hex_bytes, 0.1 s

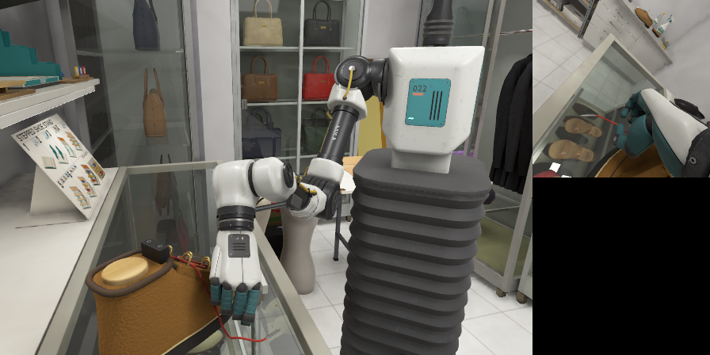R -40 395 487, -10 100 -1, 16 0 -99, 4, tips 17 33 106, 18 61 108, 7 43 74, -10 40 66, -22 39 59. Base. Camera 446, 0 31 95, 100 0 0

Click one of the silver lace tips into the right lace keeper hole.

83F80C82C7E582972CF3E800800800800800800800800800800800800800800800800800800
